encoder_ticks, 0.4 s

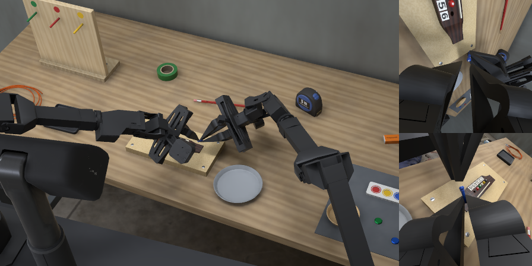R joints 36 53 50 59 71 50, 458 23 64, -30 78 -55, 63 59 50, 3. L joints 53 20 97 -24 22 -52, 421 37 87, 52 -44 -73, 62 -39 68, 14. Camera -628 -434 1314, 64 28 -72, 32 -94 -8
2458,2652,2616,2722,2852,2613,3,2655,2277,3149,1774,2303,1455,14

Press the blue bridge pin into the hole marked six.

2458,2652,2616,2722,2852,2613,0,2654,2280,3144,1772,2300,1455,14
